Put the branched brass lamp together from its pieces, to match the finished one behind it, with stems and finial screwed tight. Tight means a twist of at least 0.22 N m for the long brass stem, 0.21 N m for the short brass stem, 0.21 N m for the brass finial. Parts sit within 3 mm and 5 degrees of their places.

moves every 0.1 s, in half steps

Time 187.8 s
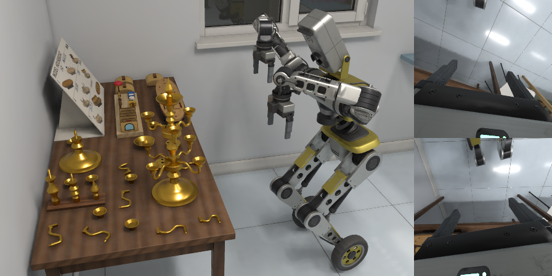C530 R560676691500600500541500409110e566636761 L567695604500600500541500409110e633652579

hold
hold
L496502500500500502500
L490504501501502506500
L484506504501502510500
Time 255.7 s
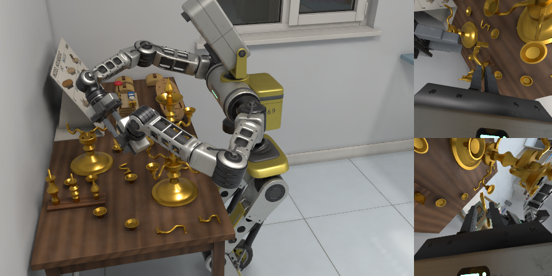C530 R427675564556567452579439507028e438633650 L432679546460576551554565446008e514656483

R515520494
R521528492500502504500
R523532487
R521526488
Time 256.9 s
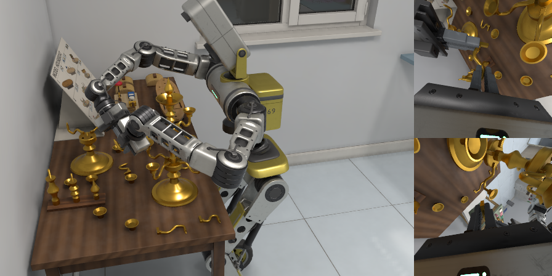C530 R433683561554569451581441506009e437634651 L432679546460576551554565446008e514656483

hold
hold
hold
L500500500500500500516
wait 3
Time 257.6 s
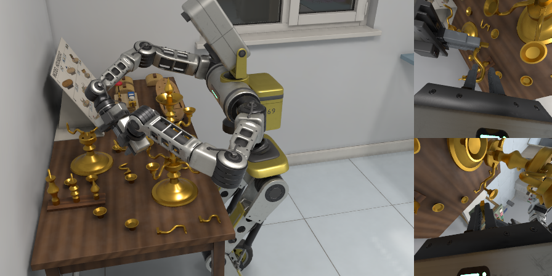C530 R433683561554569451581441506009e437634651 L432679546460576551554565446024e514656483

R491500509498498504500 L505492493
R477502525499494510500 L512476485
R459506547500486520500 L517464474
R442512563500476532500 L518460466
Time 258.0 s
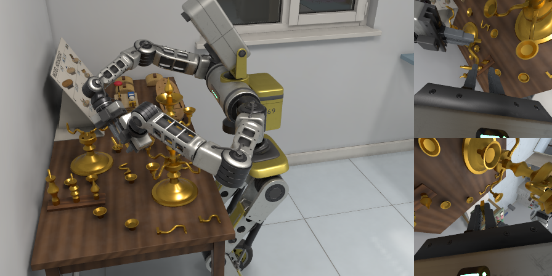C530 R427685568550574455586450512009e437634653 L435674542460576551554565446024e517655482

R435514571500468540500 L503482451
R435514571503464542500 L477518438
R437514567505462542500 L458546430
R441514565506462540500 L454554433
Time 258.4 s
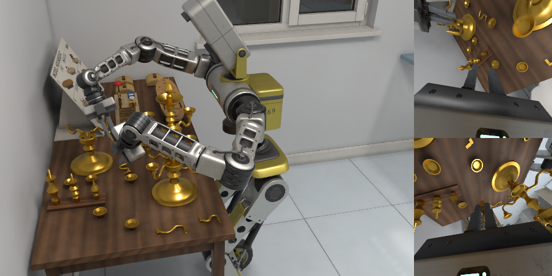C530 R413688583535588468590477536009e437632657 L430678529460576551554565446024e519657482

R443512565508460537500 L462544444
R443512565512458535500 L473528455
R441510565512458535500 L484514468
R439510567514456533500
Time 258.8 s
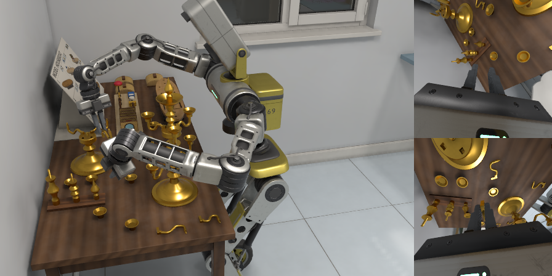C530 R400690597518597484578496562009e438630660 L425684520460576551554565446024e516659482

R439512569515458531500
R441516565517460526500
R450520556514466521500
R462528542512474515500
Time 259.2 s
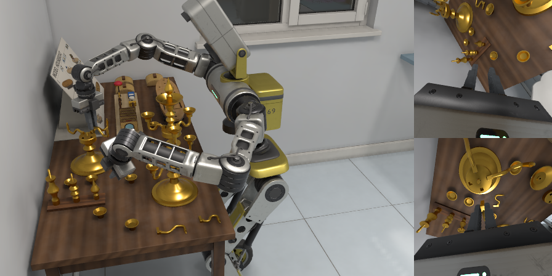C530 R389694610503600498559500581009e438630662 L425683520460576551554565446024e516659482

R477526527507484509500
R489520511
R496512502
R500504500500500500500
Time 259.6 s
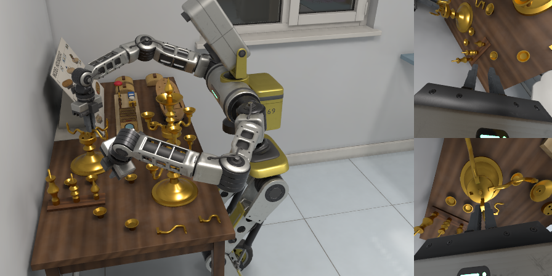C530 R386698612500600500555500584009e437632663 L425683520460576551554565446024e516659482

hold
hold
R500500500
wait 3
R498504500
R496508502
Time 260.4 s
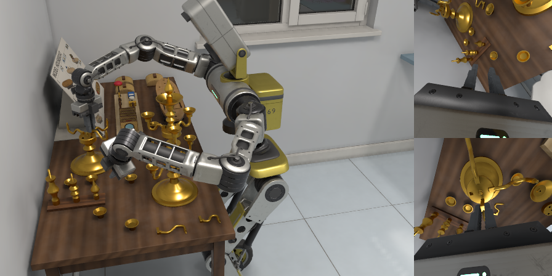C530 R386699612500600500554500584009e437632663 L425683520460576551554565446024e516659482

R498510502
R500510500
R500512500
R500512500e502498498
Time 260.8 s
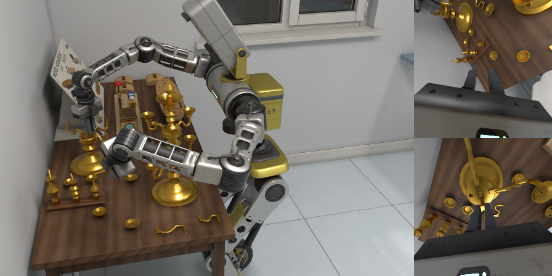C530 R386701613500600500554500584009e437633663 L425683520460576551554565446024e516659482

R500508500498500500500
hold
hold
R500512500
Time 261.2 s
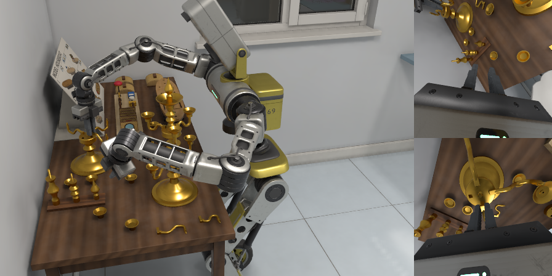C530 R386702613500600499554501584009e437633663 L425683520460576551554565446024e516659482

R500524500
R500520500
hold
R500504500
hold
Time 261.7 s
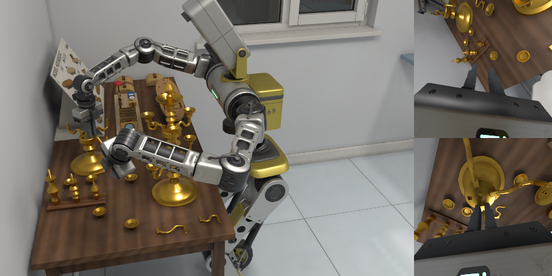C530 R386705613500600499555501584009e436634663 L425683520460576551554565446024e516659482

R500504500500500500519 L500500498500500500509
hold
L500500500
hold
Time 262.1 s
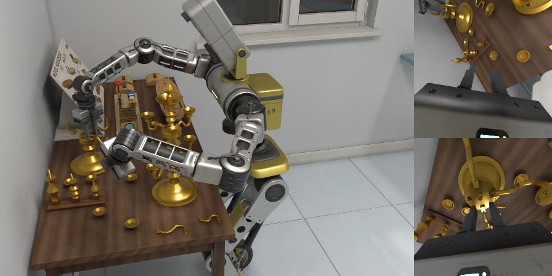C530 R386706613500600499555501584028e436635663 L425683520460576551554565446033e516659482

R500496500 L502502500
R500486500 L518516498494504499500
R502472500 L538532496489508495500
R506460499 L559546491483514488500
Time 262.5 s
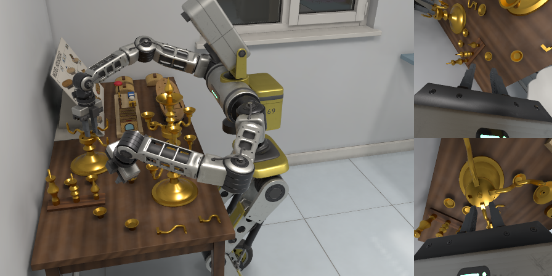C530 R386702613500600499555501584028e437633663 L430688520464580548554560441033e519659482

R512450499496498502500 L575558488478520482500
R530440495489492509500 L581566485476524479500
R549432491482486518500 L581568485474528479500
R563432487478482522500 L575570486470530483500e518500498
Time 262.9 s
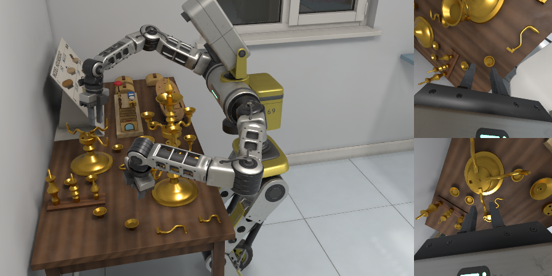C530 R394688611491599489547514587028e441625672 L447702517484592536548539421033e525660480

R571440486477480525500 L571572488466532488500e520500498
R575444486475478529500 L568572497465534492500e522502498
R577446486473478531500 L567570507463534494500e518504498
R577444486475478533500 L562562517467532496500
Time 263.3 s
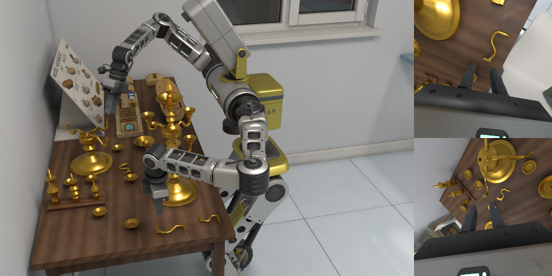C530 R408677609474592471530536588028e451617690 L460716516495599516530517406033e530660480

R577446488477478533500 L555554522472528497500
R577444486479480532500 L540548518479520496500
R577446486481482532500e547486545 L526542513487512495500
R573450486483486528500e544484533 L511530507494506497500
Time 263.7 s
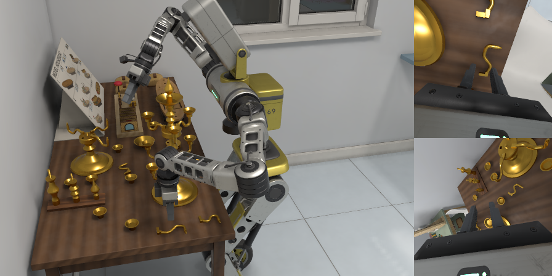C530 R424665606458578453506554584028e461614702 L469726520499600501515501401033e530663480

R565458485486488524500 L504520504
R544474481492492517500
R524492479495496509500
R508502485
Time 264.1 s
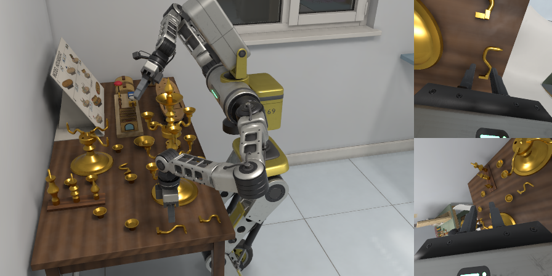C530 R435659601452567444493561579028e466611704 L470729520500600500514500401033e529663480

hold
R500500500
hold
L502504500500500500488
L510512501
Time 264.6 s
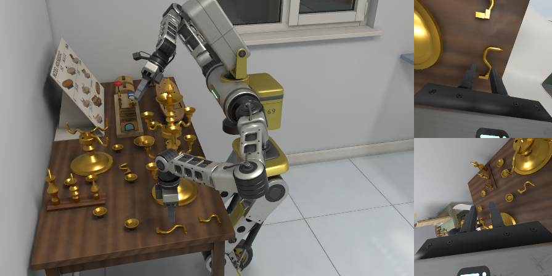C530 R435659601452568444493561579028e466611703 L470729520499600500514500401022e529663480

L520524502
L525536503502500498500
L523542504
L514538502500500500500
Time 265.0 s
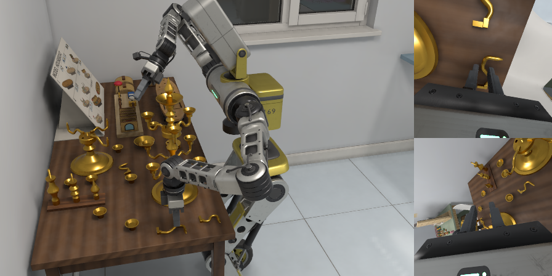C530 R435659601452568444493561579028e466611703 L474736521501600500514500401021e531665480

L506530501
L500516500
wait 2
L500500500500500500479
hold
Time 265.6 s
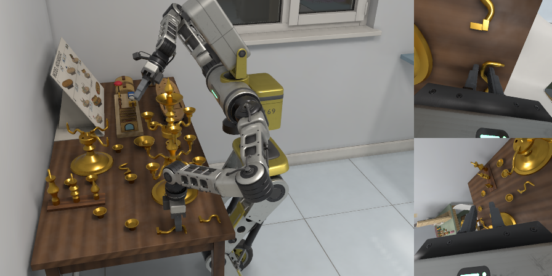C530 R435659601452568444493561579028e466611703 L475740521500600500514500401021e531666480

hold
hold
hold
hold
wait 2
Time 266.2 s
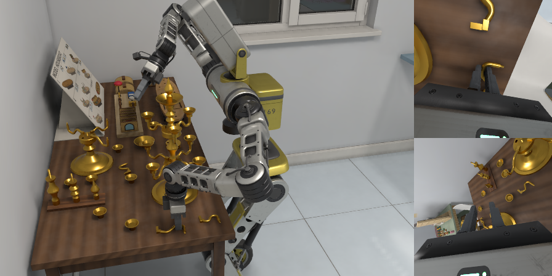C530 R435659601452568444493561579028e466611703 L475740521500600500514500401010e531666480

L500488500
L500474498
L500456496
L497442492500498500500
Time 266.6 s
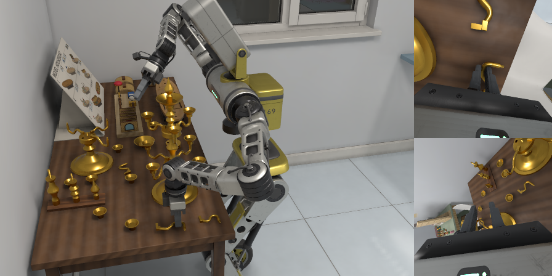C530 R435659601452568444493561579028e466611703 L475735521500600500514500401010e533664480

L485424488506486501500
L468410483512470501500
L449408492518458500500
L434414503524450497500
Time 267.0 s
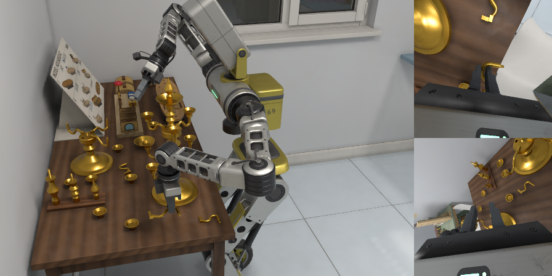C530 R435659601452568444493561579028e466611703 L469717518499600508533508406010e533660480

L423422516528446497500
L418428527528442495500e438490507
L418434537529442491500e437488509
L416436541531442489500
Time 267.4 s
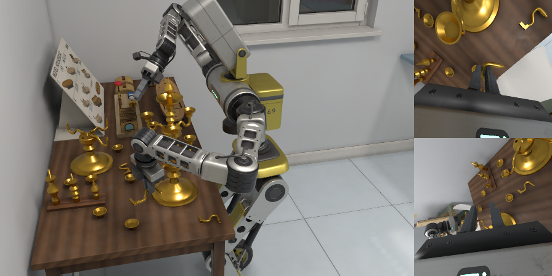C530 R435659601452568444493561579028e466611703 L452701523496596528569523432010e520658481

L419440547531442487500
L423442553530442483500
L426444558532442476500
L429448564531442472500
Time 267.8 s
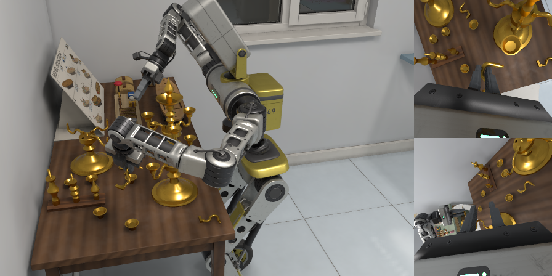C530 R435659601452568444493561579028e466611703 L437690533493589545591524467010e505657486

L433450572529444469500
L438450581527444467500
L448454590526446463500e444480538
L458458595526448461500
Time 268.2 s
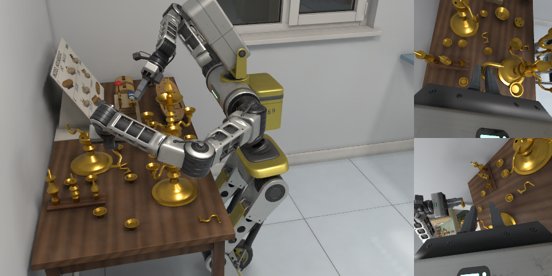C530 R435659601452568444493561579028e466611703 L422678552491579561599498516010e492654494

L469464600524452459500
R500500500 L475468605523454457500
L482470609521458457500
L488470608520460458500
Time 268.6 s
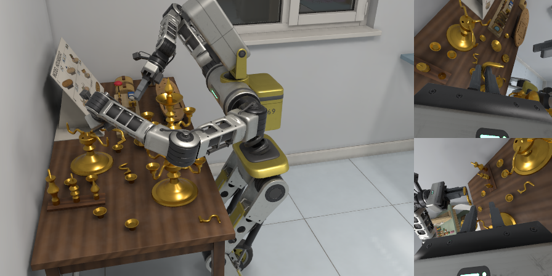C530 R435659601452568444493561579028e466611703 L416671574492570571582464544010e482651503

L489472600518466462500
L490472590517470468500
L490474574513478474500
L490476555510484481500
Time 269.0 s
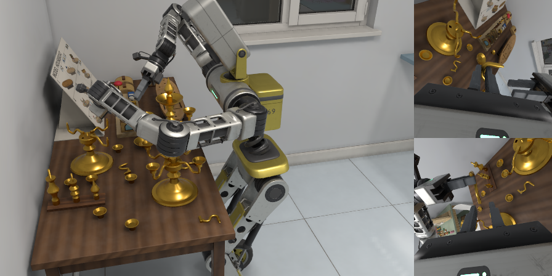C530 R435659601452568444493561579028e466611703 L413665594492563577559440554010e475649511

L490482533507492489500
L492488517
L495492507502498500500
hold
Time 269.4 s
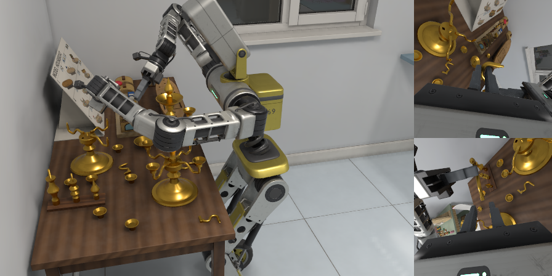C530 R435660601452568444493561579028e466611703 L412662599492561579554436554010e473648515

hold
hold
hold
R487510491500500502500
R476520483500502504500
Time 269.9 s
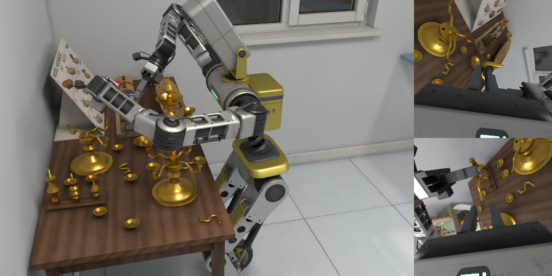C530 R434660601451567444493561579028e465611702 L412662599492561579554436555010e473647515

R472524479503504506500
R474522479
R478520482500502502500e485494471
R485516488
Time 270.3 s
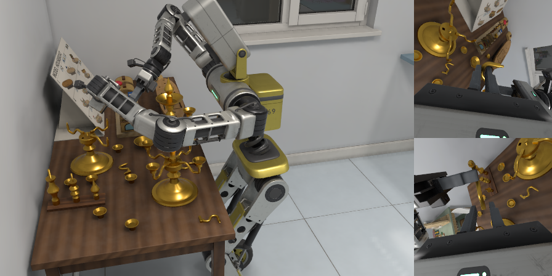C530 R428665596449567446493559580028e460610696 L412662599492561579554436555010e473647515

R493508495
R500504498
hold
hold
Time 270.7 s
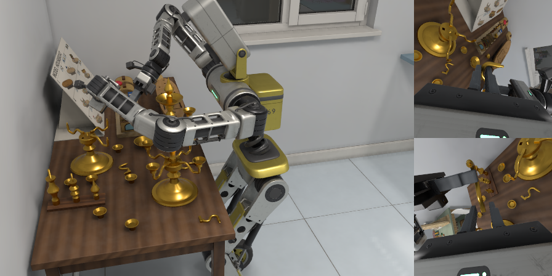C530 R427666595448566446493560580028e460610694 L412662599492561579554436555010e473647515

R500498500500500500472
hold
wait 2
R500500500
hold
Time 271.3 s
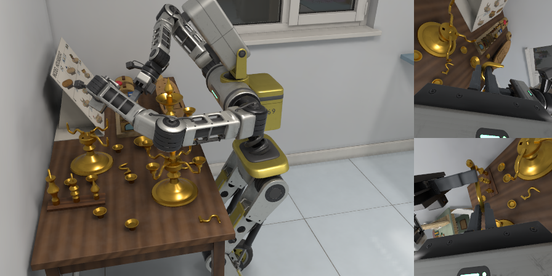C530 R427666595448567446493560580009e460610694 L412662599492561579554436555010e473647515

hold
L500500500500500500514
hold
hold
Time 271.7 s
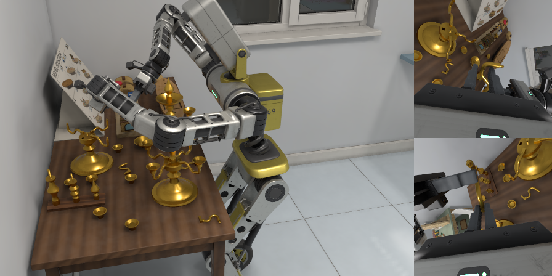C530 R427666595448567446493560580009e460610694 L412662599492561579554436555024e473647515

hold
R493502509504498502500 L501494490
R480510522510494501500 L503480475
R461520532520486500500 L504472461
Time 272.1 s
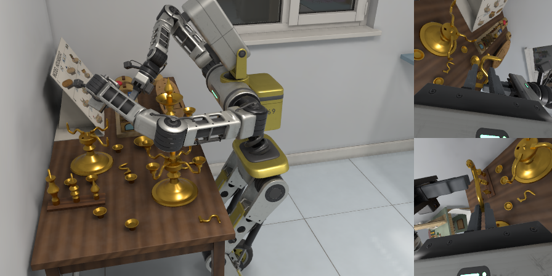C530 R425668598450569448490555583009e460611696 L412659595492561579554436554024e474647514

R437532533532476499500 L505472457e514480482
R423540529542468497500 L506490449e519492474
R424540524544464497500 L510520441
R428536522542462497500 L513544436
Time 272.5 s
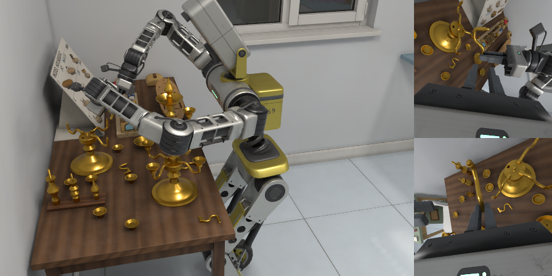C530 R409676605463584461471530591009e454615694 L414660584492561579554436555024e478646508

R432534524542460495500 L516554442
R432532524539458492500 L513546452
R432532522537458490500 L510530459
R430532522535458490500 L505514471
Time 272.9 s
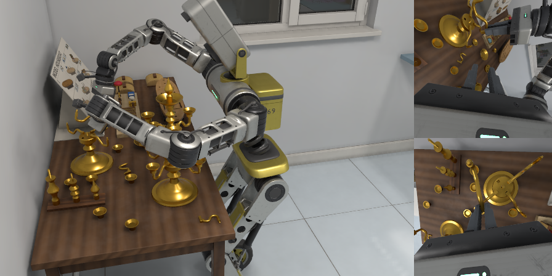C530 R394684609480595478445508583009e445621684 L416668574492561579554436555024e484652501

R430532524533456488500 L503506488
R428532524531456487500
R430536522527460485500
R441538516521466486500
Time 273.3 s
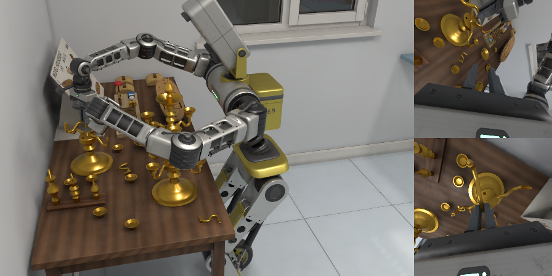C530 R380691614496600494422500563009e437631667 L416669573492561579554436555024e484653500

R455538513515474490500
R473532509510484495500
R487522506504492500500
R494510503
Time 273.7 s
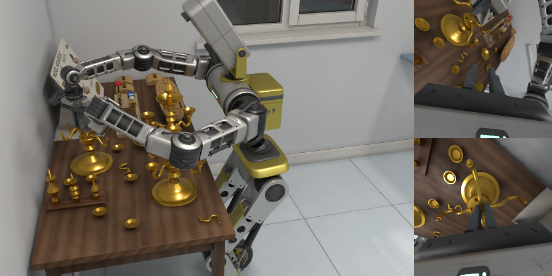C530 R375698615500600500416500554009e435640655 L416669573492561579554436555024e484653500

R498504502
hold
hold
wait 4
R503502488
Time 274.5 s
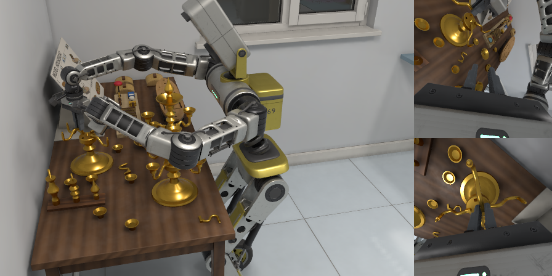C530 R375698616500600500416500555009e435640656 L417668573492561579554436555024e484653500

R507504475
R509506475
R508506483
R503508492
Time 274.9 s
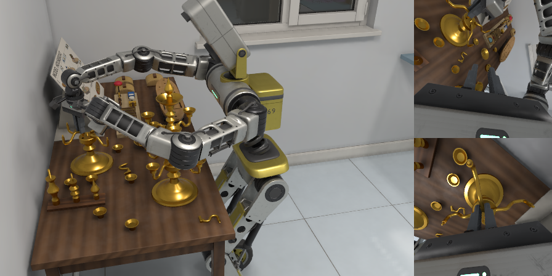C530 R377699611500600500416500554009e435640653 L417668573492561579554436555024e484653500

R502510496
R500512498
R500512500
R500508500
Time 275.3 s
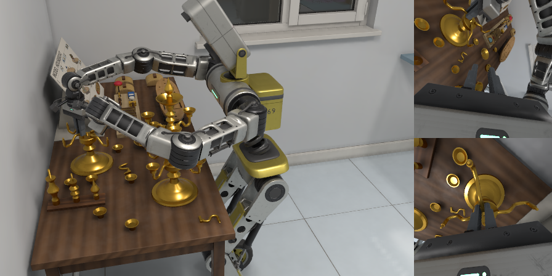C530 R377702611500600500416500554009e435641653 L417668573492561579554436555024e484653500

hold
hold
R500514500
R500526500
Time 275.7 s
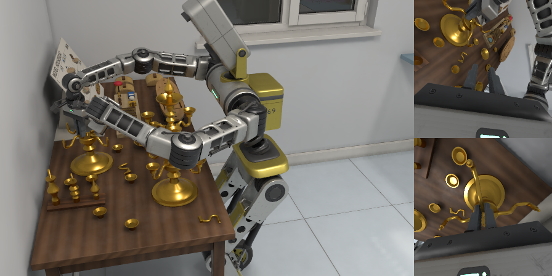C530 R377704611500600500416500554009e435642653 L417668573492561579554436555024e484653500

R500520500
hold
hold
R500502500500500500513
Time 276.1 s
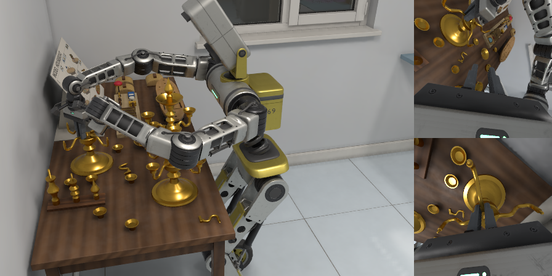C530 R377705611500600500416500554009e435643654 L417668573492561579554436555024e484653500

hold
hold
hold
R500498500 L504498498
R500486500 L516490482
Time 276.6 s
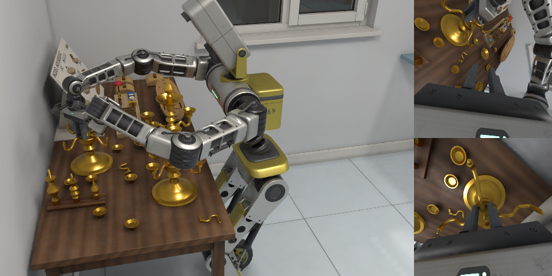C530 R377706611500600500416500554022e435643654 L417668573492561579554436555024e485653500

R500472500 L532482464
R504456504 L552472446
R511448513 L567466434
R526436531 L573462428
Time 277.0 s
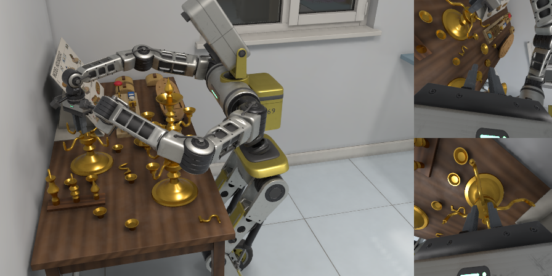C530 R378697612499600500416500555022e435638656 L427663562492561579554436555024e495652492

R540430550e518436572 L573462428
R551432563e526438588 L569464432500502500500
R558440568500500498500e530450593 L561468437
R558444570 L547476451
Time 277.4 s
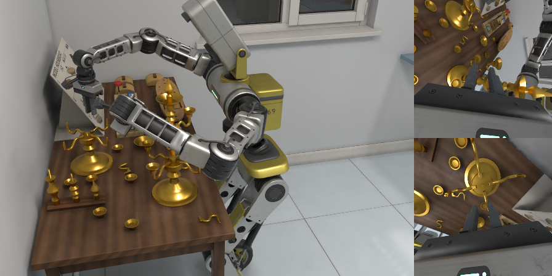C530 R386684622499600500416499554022e441626674 L440656549491561579554436555024e510651485

R558446572 L533482466
R560446572 L516490484
R560446572 L506498495
R558446572
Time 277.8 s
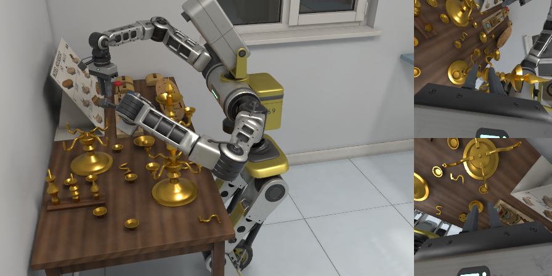C530 R400671639499600499416500554022e450621693 L446653543492560579554436554024e514650483

R558446570
R556448566 L500500500
R549452561e545494547
R537460546
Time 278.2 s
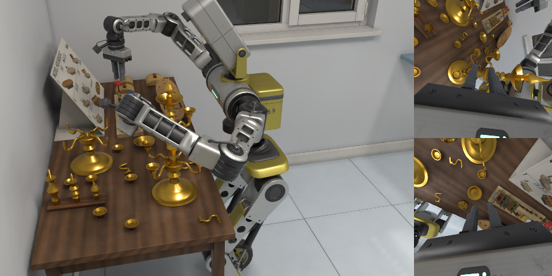C530 R412660654499600499416500554022e460620706 L446653543492561579554436554024e514651483

R528472531
R514486517
hold
hold
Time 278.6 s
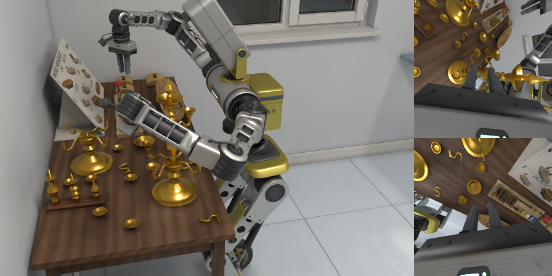C530 R416656658500600500416500554022e463620709 L446653543492561579554436554024e514651483

hold
R500500500
hold
B497500505
B490500518
